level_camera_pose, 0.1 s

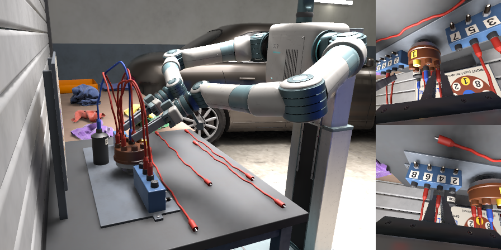R -243 346 1149, -77 54 -32, 39 1 -92, 14. L -163 317 943, -84 54 -4, 5 0 -100, 14. Base. Camera 471, 1 28 96, 100 -2 0
R439587537423554468539501408014 L459579486416554496505500400014 B500500500

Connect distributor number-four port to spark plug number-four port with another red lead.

R439589537422554468539501408000 L459582486416554496505500400000
